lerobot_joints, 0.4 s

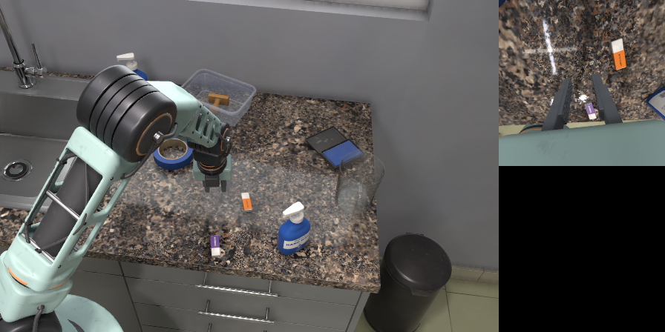R joints 48 36 24 112 -21 29 -19, 502 -251 70, 15 -2 -99, 13 -99 4, 30. Torso joints 262. Camera -277 -407 1049, 66 6 -75, 12 -99 2
{"j1.pos": 48.1, "j2.pos": 35.6, "j3.pos": 23.5, "j4.pos": 111.7, "j5.pos": -21.4, "j6.pos": 28.7, "j7.pos": -19.0, "grip.pos": 37, "t1.pos": 262.4}

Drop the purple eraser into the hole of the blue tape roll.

{"j1.pos": 54.5, "j2.pos": 33.6, "j3.pos": 21.6, "j4.pos": 122.3, "j5.pos": -24.9, "j6.pos": 25.6, "j7.pos": -25.5, "grip.pos": 37, "t1.pos": 262.1}
